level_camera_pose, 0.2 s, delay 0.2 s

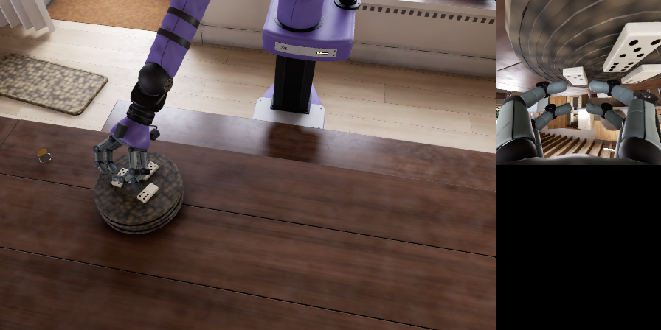R -311 769 535, -42 66 -62, 83 0 -56, 29, tips 18 -22 131, 18 23 131, -18 18 130, -18 -18 130. Camera 855, 0 80 60, 100 0 0
R422692384458566438583500444029t500500500i500500500m500500500r500500500

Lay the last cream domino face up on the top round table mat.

R429676392457565438583500444050t500490501i500510500m500514502r500486502
